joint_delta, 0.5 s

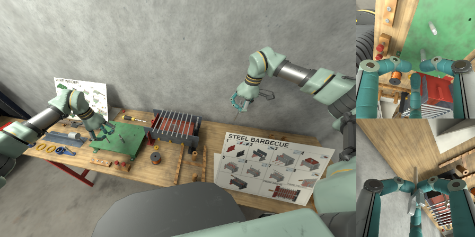R joints 93 58 -89 89 -127 115 72, 517 -394 1107, 0 -1 -100, -18 98 -1, 5, tips 0 -10 132, 9 5 132, -8 5 132. L joints 68 45 -68 81 -132 108 29, 554 295 989, -1 -17 -99, 86 51 -10, 16, tips 0 16 133, 14 -8 133, -14 -8 133. Torso joints 485. Base. Camera 105 -10 1522, 68 -12 -72, -16 -99 0

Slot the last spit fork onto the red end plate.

R501497500500499501502503t500517487i477487477m521487478 L500500500495501499495499t500500500i501499500m500500500 B502507551
